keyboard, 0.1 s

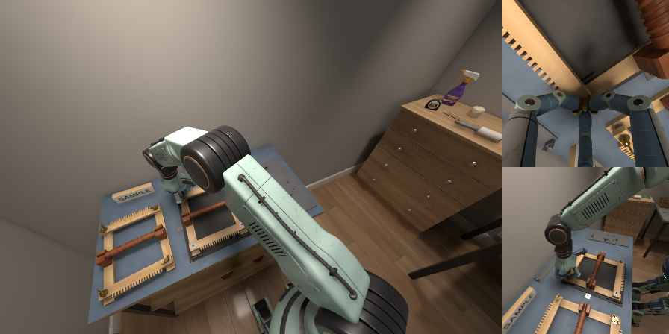R -304 660 425, 0 100 0, -66 0 -75, 15, tips 0 -17 133, 13 7 133, -13 7 133. Base. Camera 710, 0 74 67, 100 0 0

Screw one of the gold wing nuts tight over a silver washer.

> x6 thumb 0 2 -1 index 3 2 -1
